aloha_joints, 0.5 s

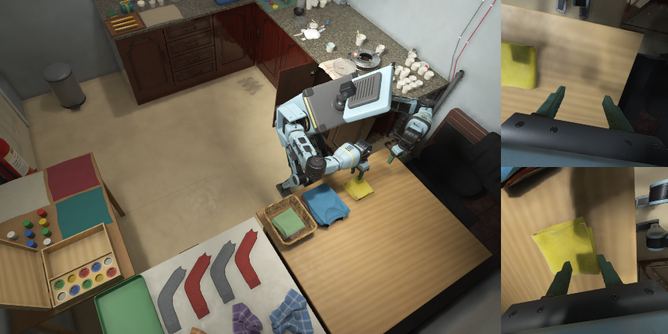R joints 134 17 -94 114 86 -86 6, 441 -9 837, 20 1 -98, -98 -3 -20, 48. L joints 135 46 -84 111 101 -100 66, 480 206 909, 0 1 -100, 1 100 1, 70. Torso joints 277. Base. Camera 1039 -1031 2361, -49 27 -83, 45 89 3
[2.356, 0.801, -1.463, 1.941, 1.771, -1.749, 1.155, 0.63, 2.346, 0.290, -1.640, 1.997, 1.506, -1.505, 0.111, 0.44, 0.277, 0.000, 0.000, 0.000]

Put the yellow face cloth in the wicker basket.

[2.356, 0.800, -1.463, 1.940, 1.771, -1.749, 1.154, 0.63, 2.323, 0.286, -1.659, 1.995, 1.474, -1.490, 0.118, 0.44, 0.277, 0.000, 0.000, 0.000]
